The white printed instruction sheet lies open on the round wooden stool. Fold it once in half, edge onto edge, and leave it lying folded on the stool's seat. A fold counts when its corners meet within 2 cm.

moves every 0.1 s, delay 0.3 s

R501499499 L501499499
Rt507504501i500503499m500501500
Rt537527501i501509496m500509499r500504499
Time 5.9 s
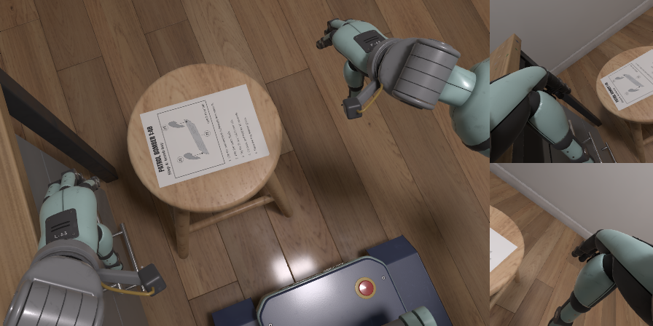C576 R540669326500600500463500593096t515488623i521606624m504606625r487607622e627623268 L456651266500600501536501407096t515512623i521394624m504394625r487393622e442609161

Rt558557487i503525486m500522495r499513495
Rt551582467i505531479m500539482r497528485
Rt512589453i505530475m500536479r495531480
Rt487563463i503515485
Rt479533481i501506493m501510491r498512489
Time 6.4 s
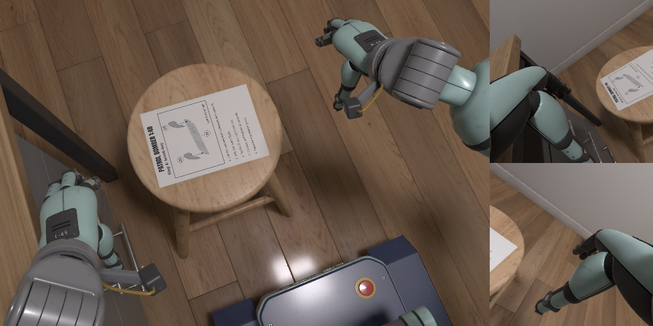C576 R540669326500600500463500593089t551511624i522614620m504616624r487611620e627623268 L456651266500600501536501407096t515512623i521394624m504394625r487393622e442609161

Rt486511495i500503496
Rt492505498
R502505493502497502500 L499494505
R505515485504492504500 L498485514
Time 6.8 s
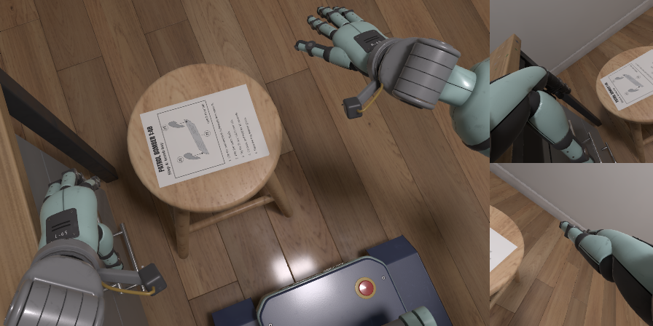C576 R540669326500600500463500593032t564599577i526640601m504652603r483642600e627623268 L456651266500600501536501407096t515512623i521394624m504394625r487393622e442609161

R509525480505488505500 L498478523500501500500
R509530477506486506500t501500500 L498476530
R509532476506485507500 L497478534
R508533475506484507500t499500500 L497481536500501500500
